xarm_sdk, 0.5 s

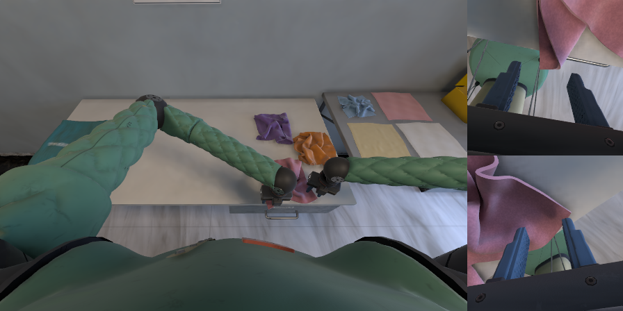R 413 -364 857, 0 0 -100, -42 -91 0, 39. L 370 -166 865, 1 0 -100, -2 -100 0, 55. Base. Head 0 56. Camera 132 -7 1578, 55 0 -83, 0 -100 0
right.set_servo_cartesian([413.1, -363.6, 857.2, -179.9, -0.1, -25.1])
right.set_gripper_position(303)
left.set_servo_cartesian([369.7, -165.5, 865.4, -180.0, -0.4, -0.9])
left.set_gripper_position(423)
base.move(0.0, 0.0, 0.0)
head.move(0.0, 56.1)

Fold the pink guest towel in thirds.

right.set_servo_cartesian([414.7, -366.3, 847.1, -180.1, -0.1, -24.4])
left.set_servo_cartesian([369.9, -170.9, 852.7, -180.0, -0.4, -0.9])
head.move(0.0, 56.0)
